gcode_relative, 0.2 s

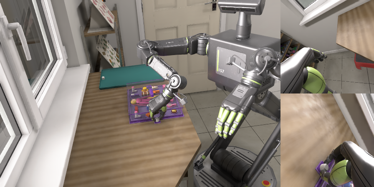R 438 -150 23, -7 -24 -97, 96 -26 0, 6, tips 16 32 123, 16 61 125, 6 45 63, -10 43 56, -22 42 51. L 454 289 241, 0 0 -100, -100 0 0, 96, tips 15 12 123, 21 -106 124, 4 -106 125, -13 -107 122, -28 -104 102. Base. Camera 1033 702 762, -45 -75 -49, -82 56 -11

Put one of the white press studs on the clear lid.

T1 G91 G1 X0.0 Y0.0 Z0.0 A0.0 B0.0 C0.0 S0.0
T1 M100 (thumb) -0.7 -7.0 2.0
T1 M100 (index) -0.8 5.8 2.0
